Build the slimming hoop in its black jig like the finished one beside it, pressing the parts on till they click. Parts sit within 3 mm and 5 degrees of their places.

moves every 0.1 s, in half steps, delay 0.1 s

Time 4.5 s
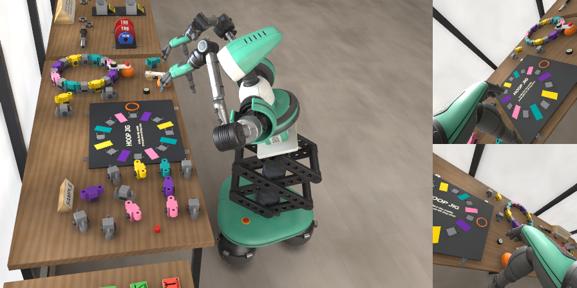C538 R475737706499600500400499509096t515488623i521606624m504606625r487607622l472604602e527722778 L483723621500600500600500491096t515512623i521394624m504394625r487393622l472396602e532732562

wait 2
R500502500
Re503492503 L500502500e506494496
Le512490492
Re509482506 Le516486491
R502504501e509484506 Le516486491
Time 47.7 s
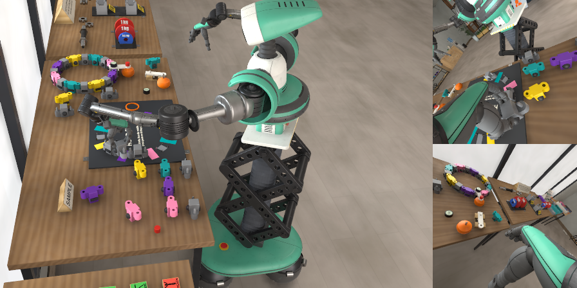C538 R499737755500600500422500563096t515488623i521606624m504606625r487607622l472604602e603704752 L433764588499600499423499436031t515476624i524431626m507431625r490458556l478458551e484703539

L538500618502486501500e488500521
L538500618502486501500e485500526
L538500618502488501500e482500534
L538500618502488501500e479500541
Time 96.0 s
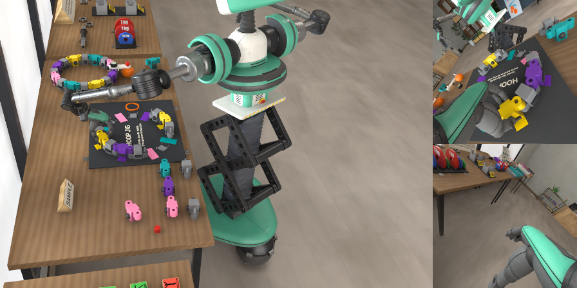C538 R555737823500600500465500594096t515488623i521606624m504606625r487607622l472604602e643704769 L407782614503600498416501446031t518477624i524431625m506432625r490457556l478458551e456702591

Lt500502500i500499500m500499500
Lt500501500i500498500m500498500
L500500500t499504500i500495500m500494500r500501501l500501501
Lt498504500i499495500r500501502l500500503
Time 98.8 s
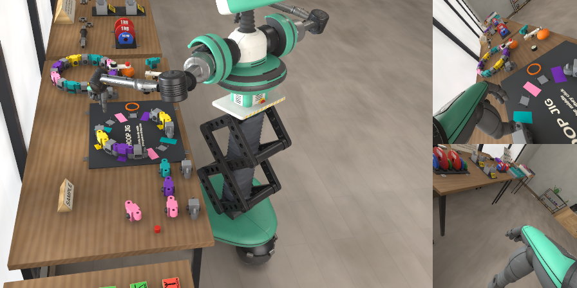C538 R551738823500600500462500593096t515488623i521606624m504606625r487607622l472604602e640703770 L405761636501600502533501406044t516483624i524424625m507423625r490460566l479461560e482693574

B495506531
B494508537
B493510543
B493511549
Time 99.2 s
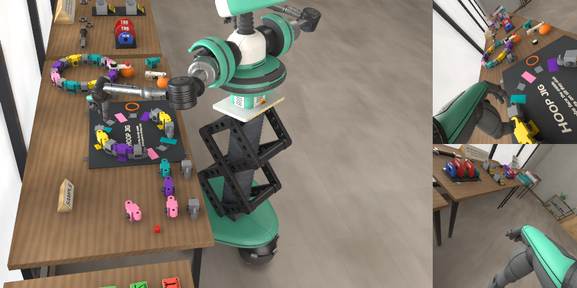C538 R537737818500600500454500589096t515488623i521606624m504606625r487607622l472604602e632703773 L408760620501600502541501409044t516483624i524424625m507423625r490460566l479461560e489693566

B492511555
B490512560
B489514565
B489515569
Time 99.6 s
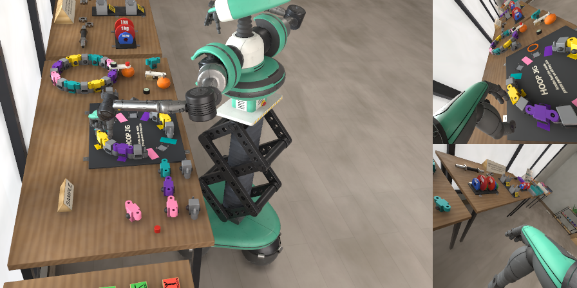C538 R512738807500600500440500580096t515488623i521606624m504606625r487607622l472604602e614703778 L418761590501600502556501417044t516483624i524424625m507423625r490460566l479461560e505693551

B488515574
B487516577
B487517580
B487517582
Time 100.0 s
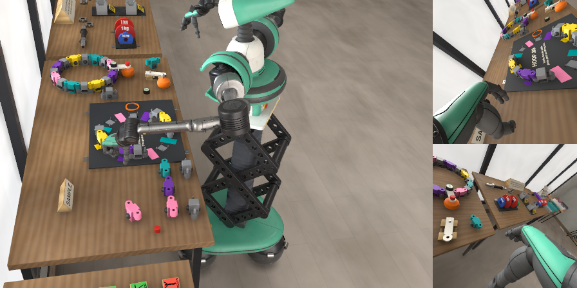C538 R483737786500600500424500565096t515488623i521606624m504606625r487607622l472604602e589703780 L439761553500600502573501431044t516483624i524424625m507423625r490460566l479461560e532693535

B486517585
B485518586
B486518587
B486518587
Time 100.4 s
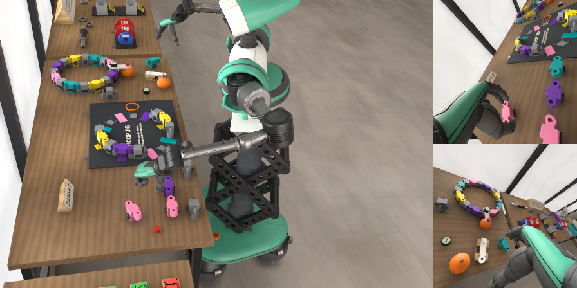C538 R456737755500600500410500544096t515488623i521606624m504606625r487607622l472604602e561703776 L471761519500600502588501452044t516483624i524424625m507423625r490460566l479461560e565693524

B486518586
B486518585
B486517584
B486517582
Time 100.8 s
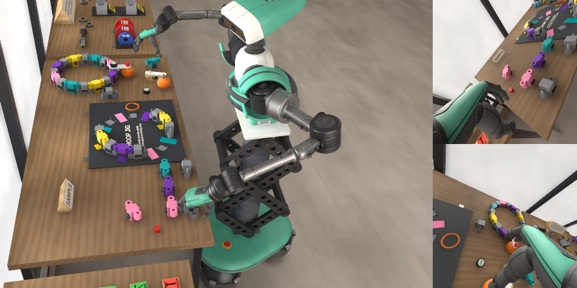C538 R437737717500600500402500520096t515488623i521606624m504606625r487607622l472604602e534703764 L512761493499600502597501475044t516483624i524424625m507423625r490460566l479461560e601693522

B487517579
B488516576
B488515572
B489514568
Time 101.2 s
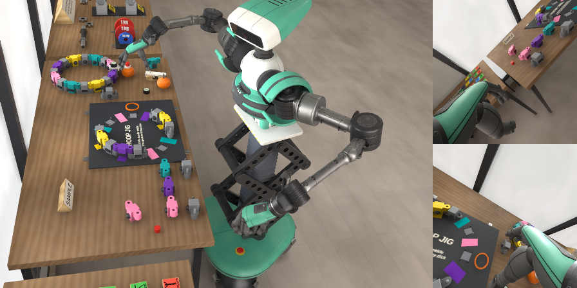C538 R429737676500600500400500494096t515488623i521606624m504606625r487607622l472604602e507703743 L558761478499600502600501501044t516483624i524424625m507423625r490460566l479461560e642693531

B490513564
B491512559
B491511553
B493510547
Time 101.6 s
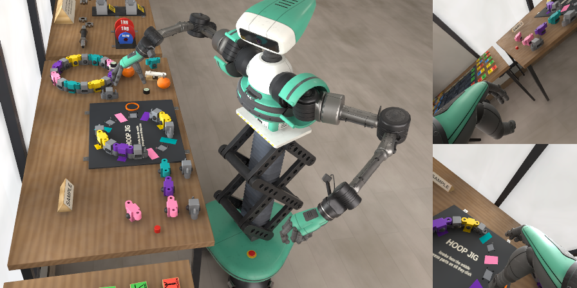C538 R429737650500600500402500478096t515488623i521606624m504606625r487607622l472604602e497703731 L588761475498600501599501517044t516483624i524424625m507423625r490460566l479461560e660693539

B494509541
B495508535
B495506528
B497505521
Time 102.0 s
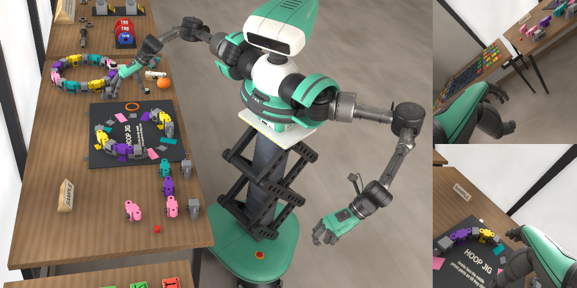C538 R432737631500600500406500467096t515488623i521606624m504606625r487607622l472604602e490703718 L610761476498600501596501528044t516483624i524424625m507423625r490460566l479461560e675693548

B498503514
B499502508
hold
hold
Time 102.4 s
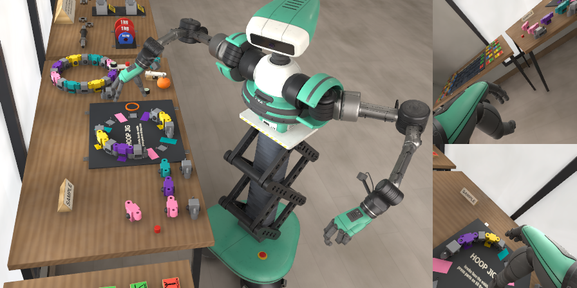C538 R433737625500600500407500464096t515488623i521606624m504606625r487607622l472604602e487703714 L617761477498600501595501532044t516483624i524424625m507423625r490460566l479461560e680693552

hold
hold
Ri501500500r500489501l500498501
Ri502500500m501500500r500458494l502476507
Ri502500500m502500500r502437467l506446496
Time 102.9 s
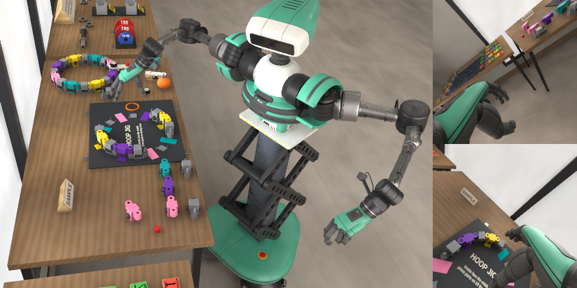C538 R433737625500600500407500464096t515488623i522605624m504606625r487598622l472602604e487703714 L617761477498600501595501532044t516483624i524424625m507423625r490460566l479461560e680693552

Rm502500500r503451448l507440468
Rl505463455
Rl501490466
Rl500500486
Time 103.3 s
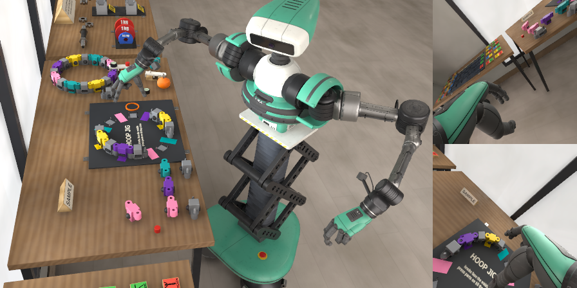C538 R433737625500600500407500464096t515488623i523606624m506606625r490540574l479538576e487703714 L617761477498600501595501532044t516483624i524424625m507423625r490460566l479461560e680693552

Rr500500498l500502495
Rr500501496l500501497
R501500496498500499500
R504502489494500498500r500500498
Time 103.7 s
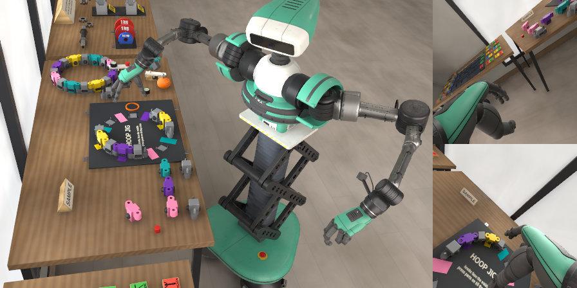C538 R433737625500600500407500464096t515488623i523606624m506606625r490540568l478539560e487703714 L617761477498600501595501532044t516483624i524424625m507423625r490460566l479461560e680693552

R505504483489498496500r500500499
R507504477486498492500
R510504469480498490500
R513504462477498489500
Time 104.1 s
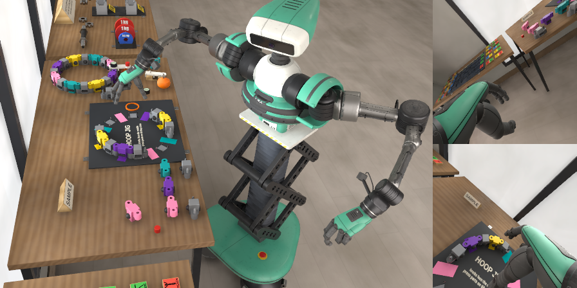C538 R434738622503600493407500463096t515488623i523606624m506606625r490540566l478539560e487703713 L617761477498600501595501532044t516483624i524424625m507423625r490460566l479461560e680693552

R514502458471500486500
R516498453468500483500
R518496449463502479500
R517492445459502478500
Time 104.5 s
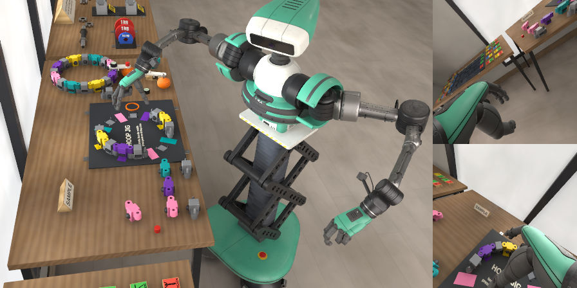C538 R438738612513596473408502462096t515488623i523606624m506606625r490540566l478539560e487703713 L617761477498600501595501532044t516483624i524424625m507423625r490460566l479461560e680693552

R516484442456504476500
R514476443451508472500
R511468444448510469500
R505460448445514465500
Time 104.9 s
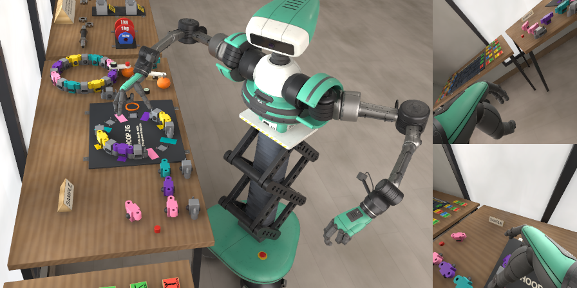C538 R442735599528579445407507463096t515488623i523606624m506606625r490540566l478539560e486703713 L617761477498600501595501532044t516483624i524424625m507423625r490460566l479461560e680693552

R497454454442516462500
R485448462438520461500
R472442474436524460500
R458440488433528457500
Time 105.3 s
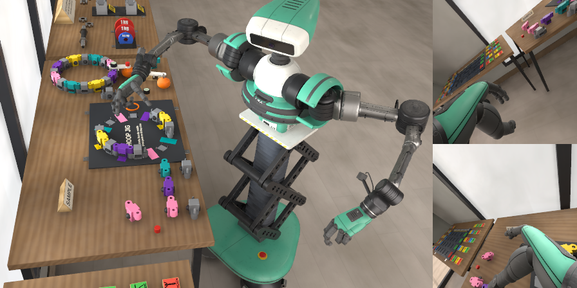C538 R442724587536540415407517469096t515488623i523606624m506606625r490540566l478539560e486703712 L617761477498600501595501532044t516483624i524424625m507423625r490460566l479461560e680693552

R444442501432532454500
R428446519432538454500
R416454538432542454500
R406466560430546455500
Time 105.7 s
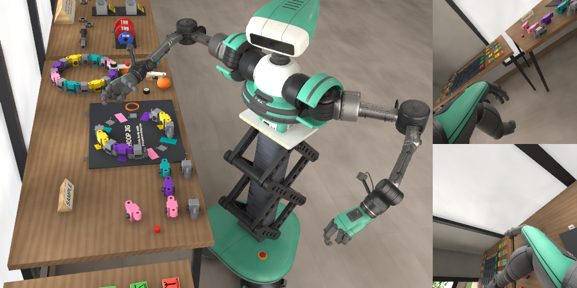C538 R430709586519484403409534477096t515488623i523606624m506606625r490540566l478539560e485704711 L617761477498600501595501532044t516483624i524424625m507423625r490460566l479461560e680693552

R399482583429550457500
R400498602430554460500
R400512624430560460500
R401528653422566459500
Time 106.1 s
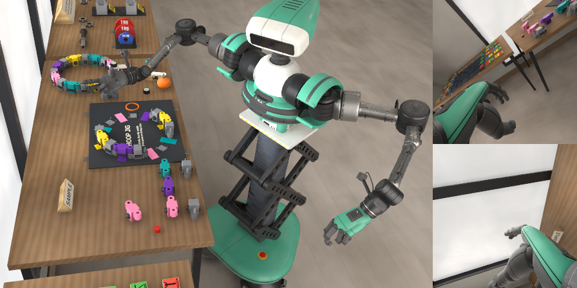C538 R408703604475439425416553485096t515488623i523606624m506606625r490540566l478539560e485704711 L617761477498600501595501532044t516483624i524424625m507423625r490460566l479461560e680693552

R404536679405568456500
R417536684392562458500
R436532668388554469500
R454528650388546480500
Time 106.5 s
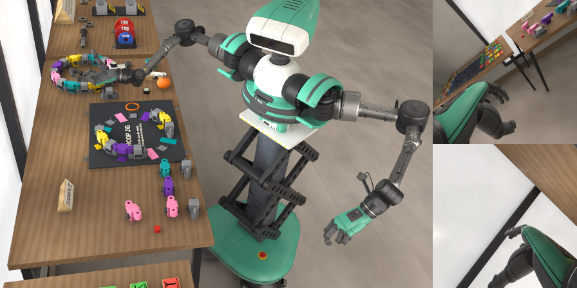C538 R386709642432427495429567480096t515488623i523606624m506606625r490540566l478539560e484704710 L617761477498600501595501532044t516483624i524424625m507423625r490460566l479461560e680693552

R468528631388542490500
R479530619391542498500
R490536608393544505500
R498538598397546511500
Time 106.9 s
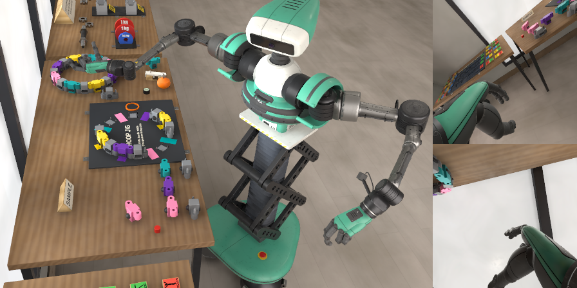C538 R379717674437459566424546455096t515488623i523606624m506606625r490540566l478539560e484704710 L617761477498600501595501532044t516483624i524424625m507423625r490460566l479461560e680693552

R505540586401550517500
R512538573406552521500
R516538562411554523500
R518536552417554525500
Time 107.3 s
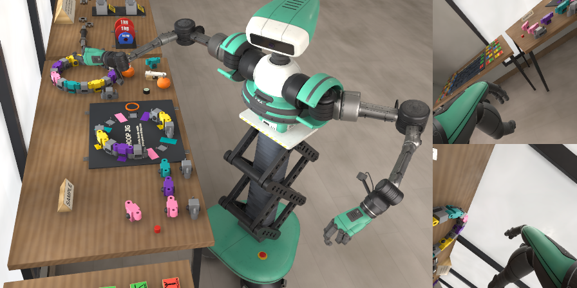C538 R381728694467515593406505466096t515488623i523606624m506606625r490540566l478539560e484703710 L617761477498600501595501532044t516483624i524424625m507423625r490460566l479461560e680693552

R520534542423556528500
R523530535429558528500
R521526528436558526500
R521522523440556526500
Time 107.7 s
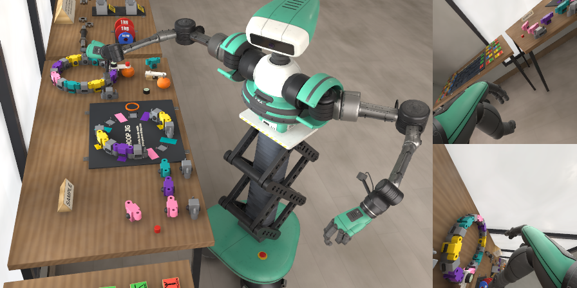C538 R386738703495563577403478512096t515488623i523606624m506606625r490540566l478539560e483703710 L617761477498600501595501532044t516483624i524424625m507423625r490460566l479461560e680693552

R519518516447556524500
R518516514453556522500
R518514509458552520500
R516510508462550520500
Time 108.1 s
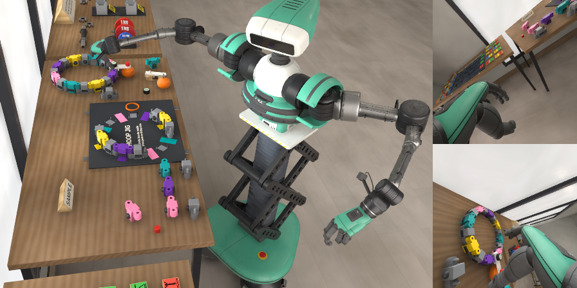C538 R391743706507589546422476558096t515488623i523606624m506606625r490540566l478539560e483702709 L617761477498600501595501532044t516483624i524424625m507423625r490460566l479461560e680693552

R515508506467548517500
R515506506471544514500
R514504503476538512500
R512504503479534509500
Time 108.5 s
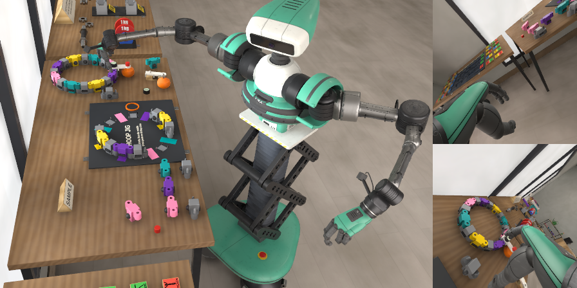C538 R395746706505599516453488588096t515488623i523606624m506606625r490540566l478539560e483702710 L617761477498600501595501532044t516483624i524424625m507423625r490460566l479461560e680693552

R510504502482530508500
R508502501486526508500
R506500502490522505500
R504500501492516503500
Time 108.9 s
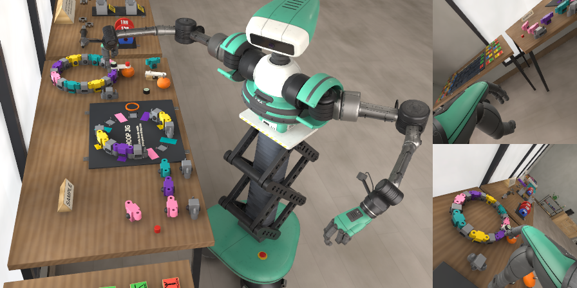C538 R396747706501600505472496596096t515488623i523606624m506606625r490540566l478539560e484702710 L617761477498600501595501532044t516483624i524424625m507423625r490460566l479461560e680693552

R503500499495510502500
hold
R502500501498502499500
hold
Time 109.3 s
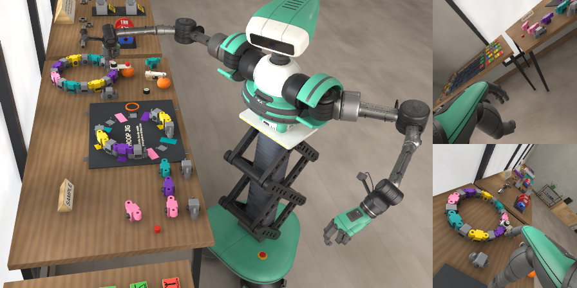C538 R397747706500600500480500598096t515488623i523606624m506606625r490540566l478539560e483702709 L617761477498600501595501532044t516483624i524424625m507423625r490460566l479461560e680693552

R500498500500500500500
hold
R500508500t500504501i500493501m500496500
R500532500t500509501i500487501m500491500
R500562500t500511501i500486501m500488500
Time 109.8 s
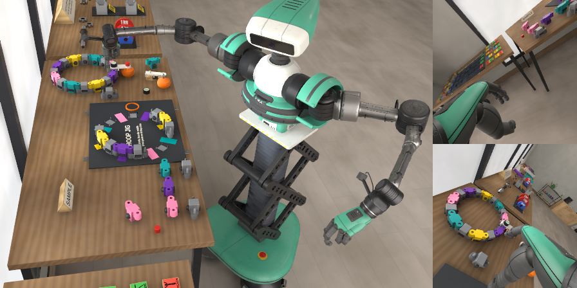C538 R397747706500600500480500598096t515489623i523603625m506605625r490540566l478539560e483702709 L617761477498600501595501532044t516483624i524424625m507423625r490460566l479461560e680693552

R500592500t500513500i501489500m500488500
R499604502t500512500i501489500m500488500
R500588500t500512500i500491500m500488500
R500560500t500506500i500496500m500495500
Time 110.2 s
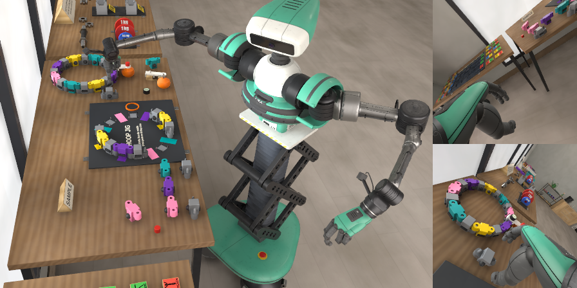C538 R397767706500600500480500598065t515506624i524584626m506588625r490540566l478539560e482704708 L617761477498600501595501532044t516483624i524424625m507423625r490460566l479461560e680693552

R500528500t500505500i500498500m500495500
R500508500t500507500i500496500m500496500r500500499l501500499
Rt500499500i500499500m500499500r499500500l501500500
Rt499500500m500499500r499500500
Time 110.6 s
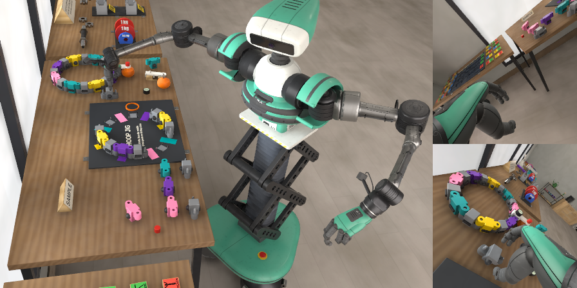C538 R397773706500600500480500598053t515513624i524580626m506582625r490540566l479539560e481705707 L617761477498600501595501532044t516483624i524424625m507423625r490460566l479461560e680693552

Rt500499500r500500501
hold
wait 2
R491518505500502500500r500500499
R485536511500504500500
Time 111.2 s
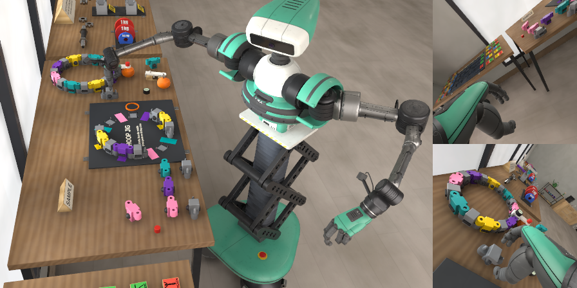C538 R397773706500600500480500598053t515513624i524580626m506581625r490540567l479539560e481705707 L617761477498600501595501532044t516483624i524424625m507423625r490460566l479461560e680693552

R486544509
R492538503
R497524501
hold
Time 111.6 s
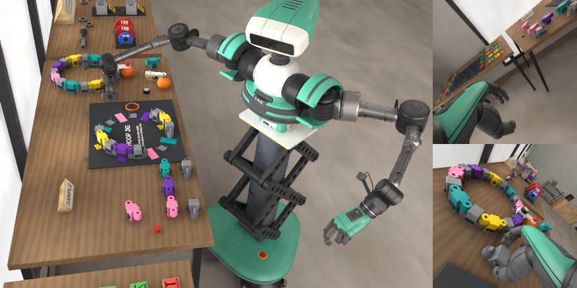C538 R394782708500600500482500598052t515513624i524580626m506581625r490540566l479539560e478707703 L617761477498600501595501532044t516483624i524424625m507423625r490460566l479461560e680693552

hold
Rt500503500i500497500m500497500
Rt500508500i500491500m500491500
Rt500512500i500488500m500488500
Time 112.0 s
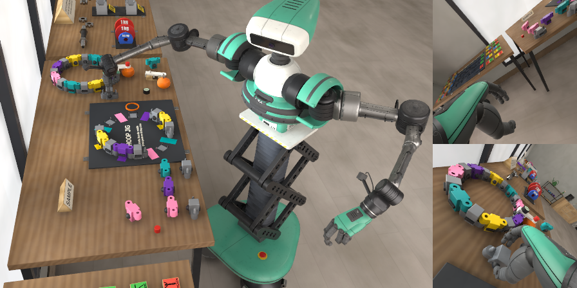C538 R394782708500600500482500598049t515514624i524579626m506579625r490540566l479539560e478707703 L617761477498600501595501532044t516483624i524424625m507423625r490460566l479461560e680693552

Rt500511500i500487500m500488500
Rt500510500i500487500m500488500
Rt500504499i499498499m500499499l500500499
Rt501514496i498496497m500497497r500500498l500500498
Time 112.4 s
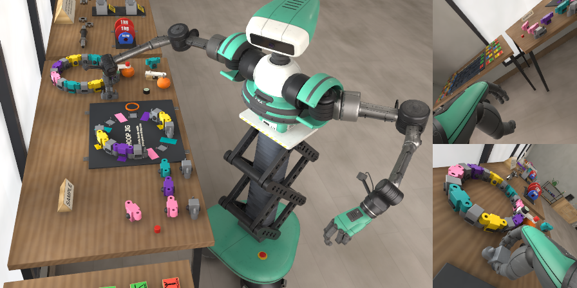C538 R394782708500600500482500598032t515520625i524567627m506568627r490540566l479539560e478707703 L617761477498600501595501532044t516483624i524424625m507423625r490460566l479461560e680693552

Rt503524493i498493497m500493496r500500497l500500497
Rt503523493i499489497m500490496r500500497l501500497
Rt502522494i499486497m499488496r500500497
Rm499488496r500500497l501501498
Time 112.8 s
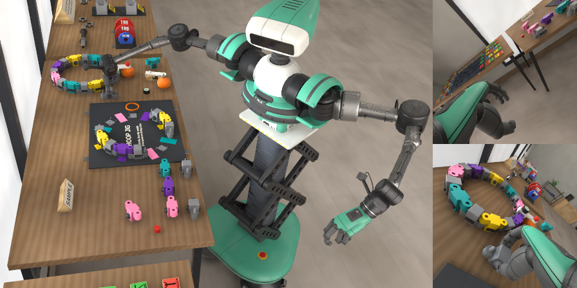C538 R394782708500600500482500598031t516524624i524569626m507569625r490540563l479539557e478707703 L617761477498600501595501532044t516483624i524424625m507423625r490460566l479461560e680693552

Rr500500497l500500498
Rr500500497l500500498
R500494500r500501497l500500498
R500474500
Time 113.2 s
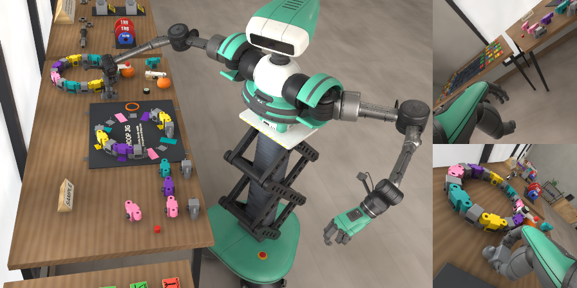C538 R394782708500600500482500598030t515523624i524569626m506569625r490540559l479540554e478707703 L617761477498600501595501532044t516483624i524424625m507423625r490460566l479461560e680693552

R501450496r500501498l500501498
R506424474500490500500
R512414449501478498500
R518436417501464498500r499501499l500501499
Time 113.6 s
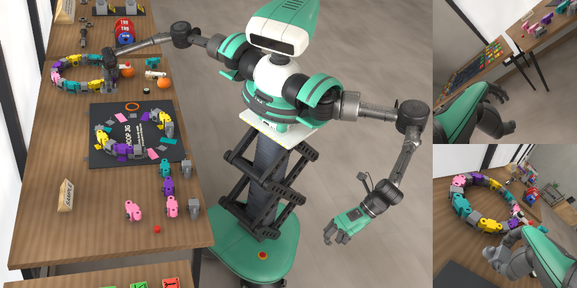C538 R395768703500600500474500597030t515523624i524569626m506569625r490541557l478540552e481704707 L617761477498600501595501532044t516483624i524424625m507423625r490460566l479461560e680693552

R522468390501454498500
R522490378500448500500
R525500377500446500500r500502499
R525502377501446498500
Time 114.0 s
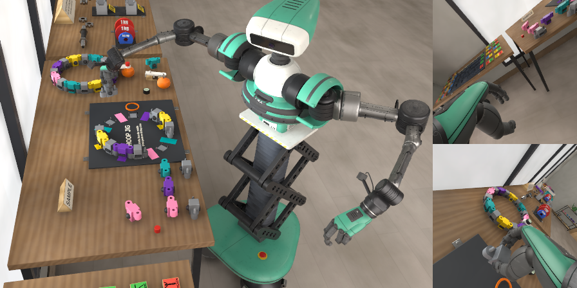C538 R399764681500600501446499584030t515523624i524569626m506569625r490542556l478541551e483703709 L617761477498600501595501532044t516483624i524424625m507423625r490460566l479461560e680693552

R524504378501446498500
R522522388499452497500
R518542404498460499500
R510554442498476499500
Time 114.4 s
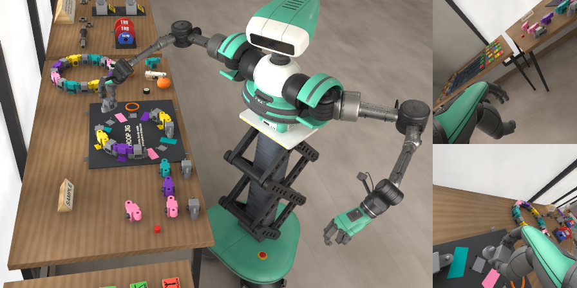C538 R404767657501600502419499559030t515523624i524569626m506569625r490543556l478541551e480704706 L617761477498600501595501532044t516483624i524424625m507423625r490460566l479461560e680693552

R504554478500490500500e491502490
R501534498
hold
hold
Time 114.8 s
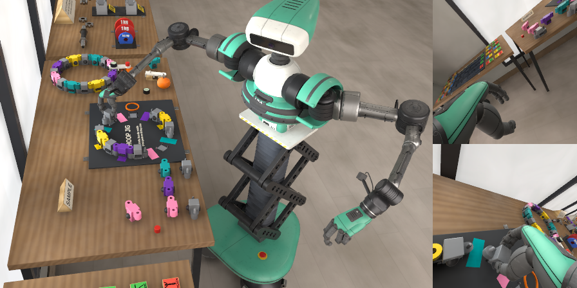C538 R405776652500600502415499552030t515523624i524569626m506569625r490543556l478541551e478705703 L617761477498600501595501532044t516483624i524424625m507423625r490460566l479461560e680693552

hold
hold
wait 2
R500502506498500499500
R498502510496502500500
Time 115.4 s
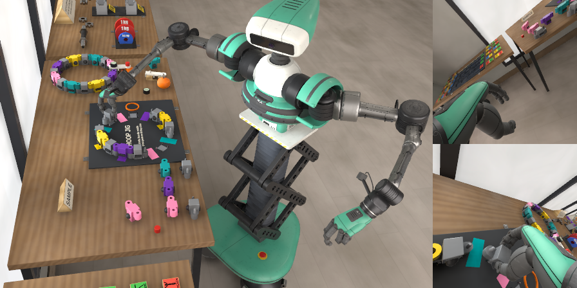C538 R405776652500600502415499552030t515523624i524569626m506569625r490543556l478541551e478705703 L617761477498600501595501532044t516483624i524424625m507423625r490460566l479461560e680693552

R497502512496502500500
R496502509496502499500
R498504506
R499506502
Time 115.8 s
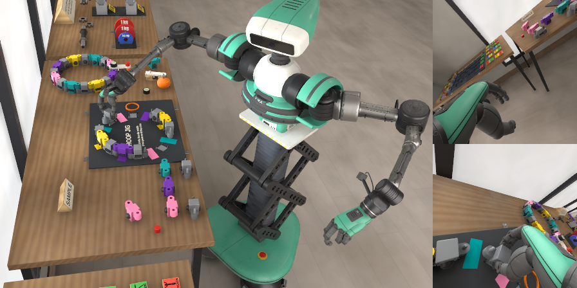C538 R404777654501600499416501554030t515523624i524569626m506569625r490543556l478541551e479705704 L617761477498600501595501532044t516483624i524424625m507423625r490460566l479461560e680693552

R500512500
R500516500
R500516500
R500512500
